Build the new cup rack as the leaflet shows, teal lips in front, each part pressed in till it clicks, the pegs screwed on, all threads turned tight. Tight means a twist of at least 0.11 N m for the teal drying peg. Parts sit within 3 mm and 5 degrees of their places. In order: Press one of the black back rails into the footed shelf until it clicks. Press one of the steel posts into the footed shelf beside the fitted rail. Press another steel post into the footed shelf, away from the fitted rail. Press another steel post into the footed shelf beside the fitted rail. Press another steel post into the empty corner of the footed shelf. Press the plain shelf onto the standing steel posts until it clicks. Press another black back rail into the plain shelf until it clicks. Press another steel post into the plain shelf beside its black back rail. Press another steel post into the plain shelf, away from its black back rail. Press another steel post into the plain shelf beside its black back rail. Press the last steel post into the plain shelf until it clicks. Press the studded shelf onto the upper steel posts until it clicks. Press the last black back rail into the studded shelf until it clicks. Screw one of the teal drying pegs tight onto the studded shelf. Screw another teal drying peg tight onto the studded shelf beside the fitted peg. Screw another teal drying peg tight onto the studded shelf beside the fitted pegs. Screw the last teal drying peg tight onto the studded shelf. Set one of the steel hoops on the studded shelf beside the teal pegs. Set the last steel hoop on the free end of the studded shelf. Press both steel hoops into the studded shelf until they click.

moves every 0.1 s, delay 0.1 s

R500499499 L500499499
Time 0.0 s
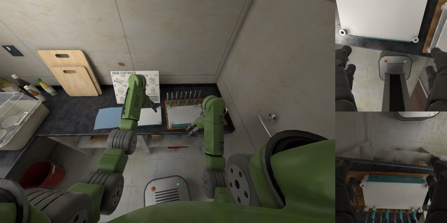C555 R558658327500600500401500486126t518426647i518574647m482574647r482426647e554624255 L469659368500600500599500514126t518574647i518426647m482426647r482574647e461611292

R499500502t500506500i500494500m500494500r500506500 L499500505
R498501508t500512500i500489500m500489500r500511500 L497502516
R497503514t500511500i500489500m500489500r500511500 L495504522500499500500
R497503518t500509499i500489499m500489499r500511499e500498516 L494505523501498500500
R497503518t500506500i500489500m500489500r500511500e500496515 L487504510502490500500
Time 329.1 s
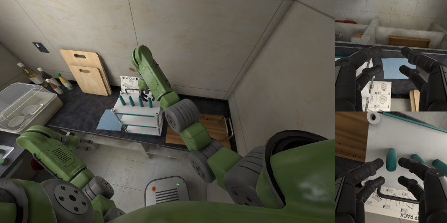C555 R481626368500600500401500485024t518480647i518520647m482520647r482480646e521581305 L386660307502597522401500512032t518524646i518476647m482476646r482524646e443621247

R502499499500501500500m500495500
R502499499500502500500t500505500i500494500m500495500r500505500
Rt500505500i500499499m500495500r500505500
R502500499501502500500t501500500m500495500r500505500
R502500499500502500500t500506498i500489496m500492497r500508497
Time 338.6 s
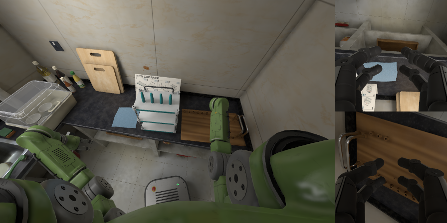C555 R601671346539592506409540486022t519481647i518519647m482519647r482481647e559609267 L387660307503597523401500512032t518524646i518476647m482476646r482524646e444621248

hold
R507501500500501500500
R519505503500503500500
R535509507500505500500
R551514512501508500500
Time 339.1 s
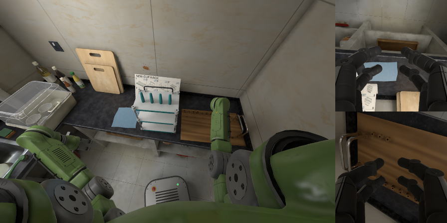C555 R604672346539592505409539487022t519481647i518519647m482519647r482481647e558610269 L386660307502597523401499512032t518524646i518476647m482476646r482524646e443621248

R561517514501510501500
R566519515501510501500
R565518515501509500500
R562516514500509499500
R553513512501508499500
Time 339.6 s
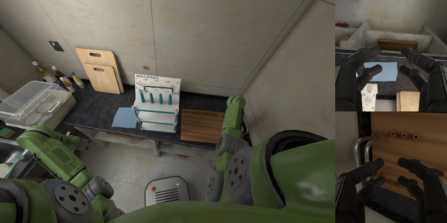C555 R634681353538592499408538502022t519481647i518519647m482519647r482481647e573611286 L386660307502597523401500512032t518524646i518476647m482476646r482524646e442621247

R539509508501506499500
R524505504501504499500e517500514 Le500499500
R510501502
hold
hold
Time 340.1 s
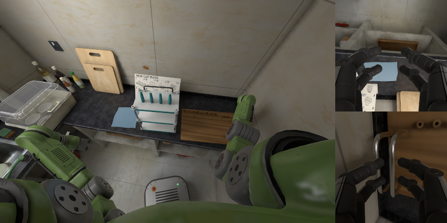C555 R652685356538592495408539511022t519481647i518519647m482519647r482481647e585609298 L386659307502597522401499512032t518524646i518476647m482476646r482524646e442620247

hold
hold
hold
R499500500
R498500500
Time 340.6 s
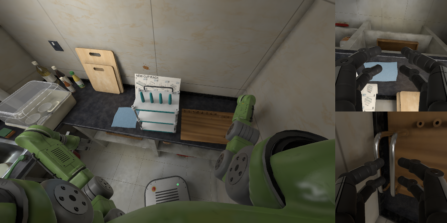C555 R652685357539592495409539511022t519481647i518519647m482519647r482481647e585609298 L386659307502597522401499512032t518524646i518476647m482476646r482524646e443620247

hold
hold
hold
R502503498
R504508497500500501500
R505511497
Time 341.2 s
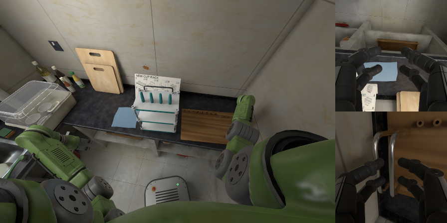C555 R652687357539592495409539511022t519481647i518519647m482519647r482481647e585609298 L386659307502597522401499512032t518524646i518476647m482476646r482524646e443620247

R505510499
R503509499
R502507499
hold
hold
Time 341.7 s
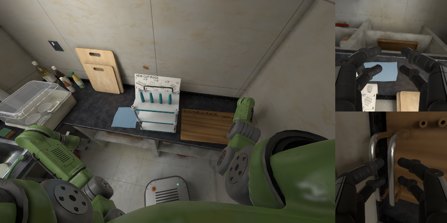C555 R654692356538592495408538511022t519481647i518519647m482519647r482481647e587610299 L386659307502597522401499512032t518524646i518476647m482476646r482524646e442620247

R500499499
hold
hold
Rt500503500i500497500m500497500r500503500
Rt500505500i500495500m500495500r500505500
Rt500505500i500495500m500495500r500505500
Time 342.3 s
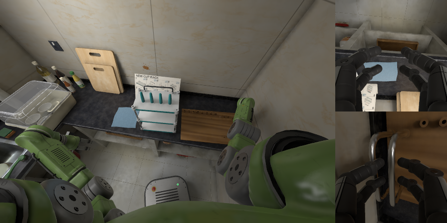C555 R654692356538592495408538511019t519483647i518518647m482518647r482482647e588610300 L386659307502597522401499512032t518524646i518476647m482476646r482524646e443620247

Rt500505500i500494500m500495500r500505500
Rt500505500i500494500m500495500r500505500
Rt500505500i500494500m500495500r500505500
Rt500501499i500498499m500499499r500501499
Rt500504497i500493496m500494497r500506497
Rt500508496i500488494m500489495r500511495
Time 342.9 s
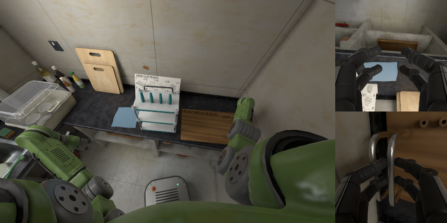C555 R654692357538592495408538511009t519488648i518513648m482513647r482488647e588610300 L386659307502597522401499512032t518524646i518476647m482476646r482524646e443620247

Rt500511495i500485493m500486494r500514494
Rm500487495
hold
Rt500509497
hold
hold
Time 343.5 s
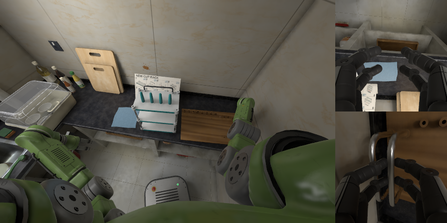C555 R654692356538592495408538511007t519489646i518512646m482512646r482489646e588610299 L386659307502597522401499512032t518524646i518476647m482476646r482524646e443620247

hold
hold
R499498498
hold
hold
R500498499
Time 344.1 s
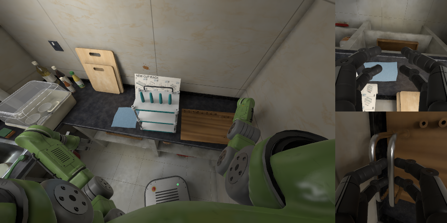C555 R654692356538592495408538511007t519489647i518512646m482512646r482489646e587610299 L386659307502597522401499512032t518524646i518476647m482476646r482524646e443620247

hold
R500498499
R499494499
R499488499
R499483499
R498479499499498501500
R490471501496488505500
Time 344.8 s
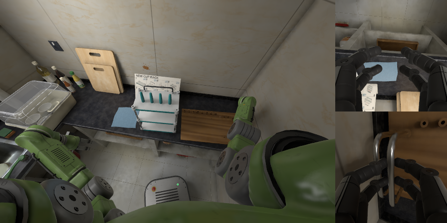C555 R654688356538592495408538511007t519489647i518512646m482512646r482489646e587609298 L386659307502597522401499512032t518524646i518476647m482476646r482524646e442620247

R480464504493477509500e496488498
R469461507491469512500e493487499
R461461509491465513500e492487501 Le499502501
R455463510492463513500e490485502 Le499505501
R453465510493463513500e490489503
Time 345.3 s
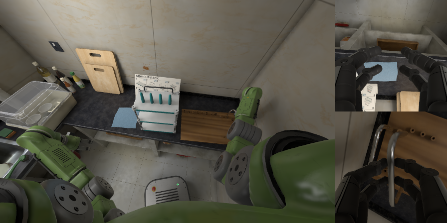C555 R642672360525597498408523469007t519489647i518512646m482512646r482489646e584605297 L386660307502597523401499512032t518524646i518476647m482476646r482524646e442621247

R452466510494462512500
R451468510496462512500
R450469510498462512500e489486504
R450469510499462512500e490490505
R449469510500462511500e489488506 Le500501500
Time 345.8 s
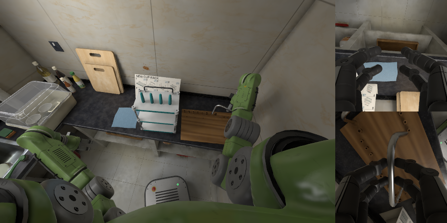C555 R617655366506600500445503416007t519489647i518512646m482512646r482489646e578598297 L386660307502597522401499512032t518524646i518476647m482476646r482524646e442622247

R449469511502463510500e489488506
R448471510503463510500e488488505 Le499501501
R448471510504462510500
R447471510506463509500t500510496i500487495e487489507
R447472510507463509500e492498504 Le500496500
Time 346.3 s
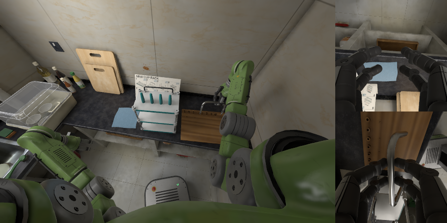C555 R591640372488599501510502400007t519489647i518512646m482512646r482489646e572592300 L386661307502597522401499512032t518524646i518476647m482476646r482524646e442623247

R447473509508464508500
R447472509509464508500
R446473509509465507500
R446473509510465507500
R445474509512466506500e484492510
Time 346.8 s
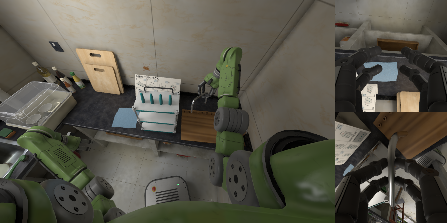C555 R563626378474596503566520428007t519489647i518512647m482512646r482489646e564587303 L386661307502597522401499512032t518524646i518476647m482476646r482524646e443622247

R445475508512467506500
R445475508512468506500
R444473508512472505500
R442475508508482503500
R440475507
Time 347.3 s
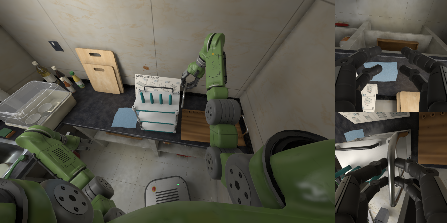C555 R533612383463593504591537482007t519489647i518512647m482512646r482489646e555581308 L386660307502597522401499512032t518524646i518476647m482476646r482524646e443621247

R438475507501499501500
R437476506
R437478505
R437480504
R436483501
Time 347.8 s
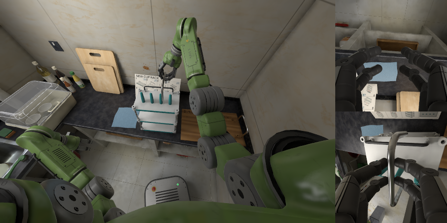C555 R501600388462592504592538489007t519489647i518512647m482512646r482489646e540573316 L386660307502597522401499512032t518524646i518476647m482476646r482524646e443621247

R436486499
R436495495
R439504491
R451517485
R465527482
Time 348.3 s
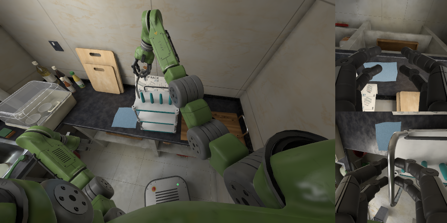C555 R467596387462592504592538489007t519489647i518512647m482512646r482489646e522567320 L386660307502597522401499512032t518524646i518476647m482476646r482524646e443621247

R482532486
R494527494
R501518505
R503510513
R502502511
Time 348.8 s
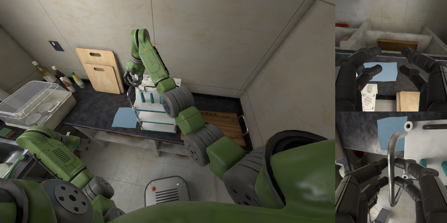C555 R457610384462592505592539489007t519489647i518512647m482512646r482489646e517577317 L387660307502597523401500512032t518524646i518476647m482476646r482524646e443621247

hold
hold
hold
hold
hold
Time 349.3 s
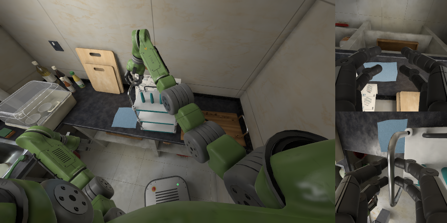C555 R457610386461592505591539489007t519489647i518512647m482512646r482489646e517575318 L387660307502597522401500512032t518524646i518476647m482476646r482524646e444621247

R503500499
R504500499
hold
hold
R502499498
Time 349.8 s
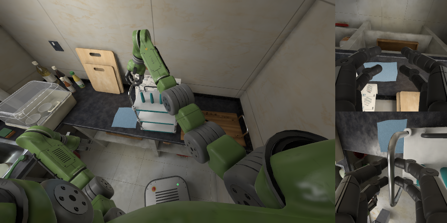C555 R457611386461592505591539489007t519489647i518512647m482512646r482489646e517576318 L386660307502597522401500512032t518524646i518476647m482476646r482524646e443621247

R502500498
R503503498501499500500
R503505499
R502506499
R501504499
R501505498
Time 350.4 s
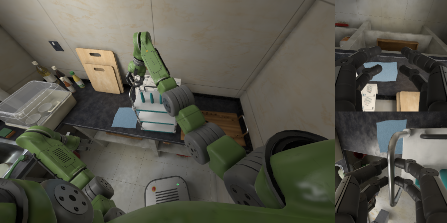C555 R458613387461592505592539490007t519489647i518512647m482512646r482489646e517577318 L386660307502597522401500512032t518524646i518476647m482476646r482524646e443621247

R502505498
R502505498
R502505499
R502505499
hold
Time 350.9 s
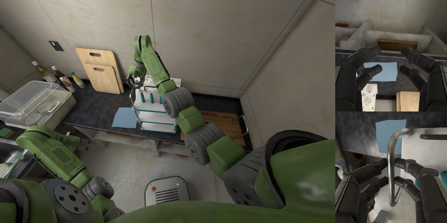C555 R458616387462592505592539490007t519489647i518512647m482512646r482489646e518580318 L386660307502597523401500512032t518524646i518476647m482476646r482524646e443621247

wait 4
R501499498
hold
hold
Rm500488495r500511496
Rt500504498i500493498m500494498r500505498
Rt500499500i500500501m500500501r500500501
Ri500501500m500501500r500499500
Rt500499500i500502500m500502500r500499500
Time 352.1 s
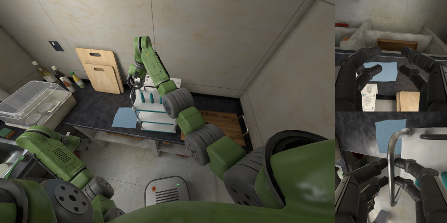C555 R458617386461592505592539490009t519488647i518513647m482513647r482488647e518580318 L386660307502597522401500512032t518524646i518476647m482476646r482524646e443621247

Rt500498500i500502499m500502499r500498499
Rt500497499i500503499m500503499r500497499
Rt500494500i500505500m500505500r500494500
Ri500504500m500504500
hold
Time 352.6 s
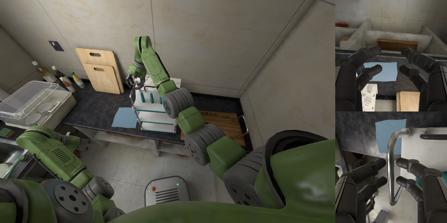C555 R458616386461592505592539490018t519483646i518517647m482517646r482483646e518580318 L386660307502597522401500512032t518524646i518476647m482476646r482524646e443621247

hold
R504493498
R508483498
R516480499499505499500
R524483499496512497500
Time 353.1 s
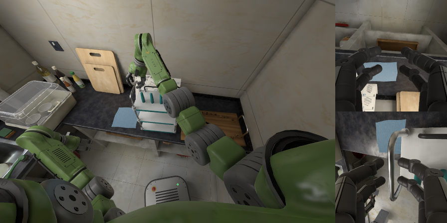C555 R459612386462592505592539489022t519481647i518519647m482519646r482481647e518579318 L387660307502597522401500512032t518524646i518476647m482476646r482524646e443621247

R537490499492522495500
R550495501490531492500e516495498 Le499501501
R559500502490536491500
R562503501491539491500
R562508500492539491500
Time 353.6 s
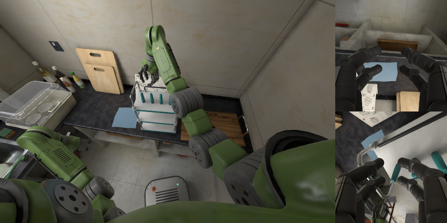C555 R482610387475596508578525442022t519481647i518519647m482519646r482481647e525578316 L387660307502597522401500512032t518524646i518476647m482476646r482524646e443622247

R561511500493539491500
R560516500495539491500
R559520500497540491500
R558523499499539491500e517513491 Le499501501
R558526499500539491500
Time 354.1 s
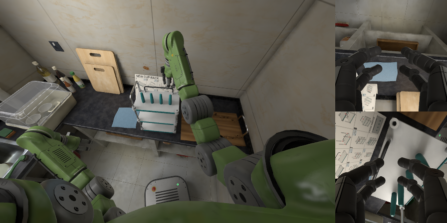C555 R513617387495599510523510403022t519481647i518519647m482519646r482481647e535584313 L386660307502597522401500512032t518524646i518476647m482476646r482524646e443622247

R556529498502539492500
R555533498503539492500
R552536498505538493500
R550538498506537493500
R548540497508536493500
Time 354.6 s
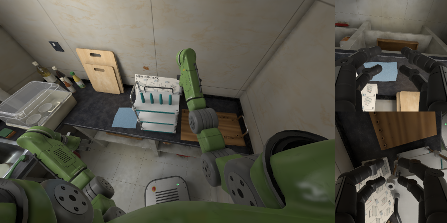C555 R541634386515598511457517411022t519481647i518519647m482519646r482481647e544597308 L386660307502597523401500512032t518524646i518476647m482476646r482524646e443622247

R547542497509536493500
R544543497510534494500
R540542498511532495500
R532535498510526495500
R523525499508519496500
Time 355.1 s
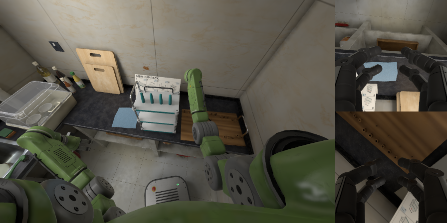C555 R565656385532594512417534455022t519481647i518519647m482519646r482481647e549615303 L386660307502597523401500512032t518524646i518476647m482476646r482524646e443622247

R513514499505511498500
hold
R501501498
hold
hold
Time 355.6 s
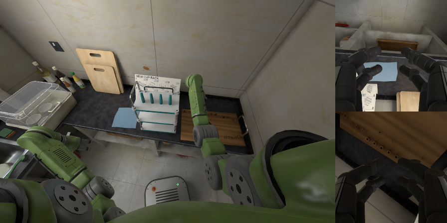C555 R569662385537592513413539469022t519481647i518519647m482519646r482481647e551620302 L386660307502597522401500512032t518524646i518476647m482476646r482524646e443622247

hold
hold
R500499500
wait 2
R500500499
B498496498
B495485494
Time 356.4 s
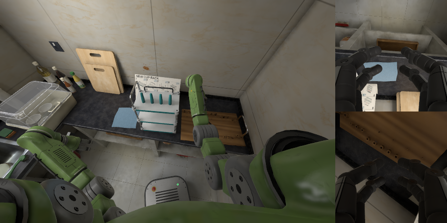C555 R569662386537592513413539469022t519481647i518519647m482519646r482481647e551620302 L386660307502597522401500512032t518524646i518476647m482476646r482524646e443622247

B490470488
B485457483
B482449480
B482448480
B484453482
